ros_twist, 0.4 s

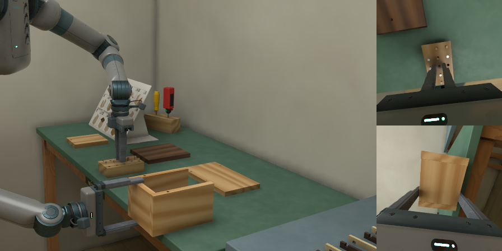R 479 -163 61, 88 47 -1, -1 0 -100, 119. L 395 255 56, 0 0 -100, 48 -87 0, 19. Base. Camera 525 -1381 599, 7 97 -25, 100 -7 3

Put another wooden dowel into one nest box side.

right_twist: {linear: {x: 0.000, y: 0.000, z: 0.000}, angular: {x: 0.00, y: 0.00, z: 0.00}}
right_gripper: {position: 0.109}
left_twist: {linear: {x: 0.000, y: 0.000, z: 0.000}, angular: {x: 0.00, y: 0.00, z: 0.00}}
left_gripper: {position: 0.000}
cmd_vel: {linear: {x: 0.000, y: 0.000}, angular: {z: 0.000}}
